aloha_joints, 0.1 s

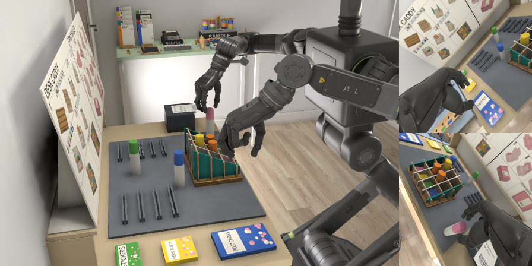R joints 69 67 -62 131 66 -69 33, 410 -200 133, 0 0 -100, 86 51 0, 42, tips 15 18 125, 24 75 126, 7 75 125, -10 40 66, -21 39 60. L joints 126 79 -105 115 88 -68 23, 450 339 240, 0 0 -100, -97 26 0, 36, tips 15 -21 125, 24 -72 125, 7 -72 126, -10 -40 66, -22 -39 59. Torso joints 253. Base. Camera 693 1106 676, -17 -88 -44, -98 19 -2
[2.199, 1.373, -1.836, 2.008, 1.540, -1.180, 0.408, 0.38, 0.015, -0.021, 0.125, 0.024, -0.072, 0.125, 0.007, -0.072, 0.126, -0.010, -0.040, 0.066, -0.022, -0.039, 0.059, 1.203, 1.166, -1.073, 2.286, 1.160, -1.196, 0.573, 0.44, 0.015, 0.018, 0.125, 0.024, 0.075, 0.126, 0.007, 0.075, 0.125, -0.010, 0.040, 0.066, -0.021, 0.039, 0.060, 0.253, 0.000, 0.000, 0.000]

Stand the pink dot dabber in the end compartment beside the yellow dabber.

[2.199, 1.373, -1.836, 2.008, 1.540, -1.180, 0.408, 0.38, 0.015, -0.020, 0.125, 0.024, -0.071, 0.125, 0.007, -0.072, 0.126, -0.010, -0.040, 0.066, -0.022, -0.039, 0.059, 1.179, 1.172, -1.084, 2.286, 1.133, -1.174, 0.574, 0.33, 0.015, 0.024, 0.125, 0.024, 0.069, 0.126, 0.007, 0.070, 0.125, -0.010, 0.041, 0.066, -0.021, 0.039, 0.060, 0.253, 0.000, 0.000, 0.000]
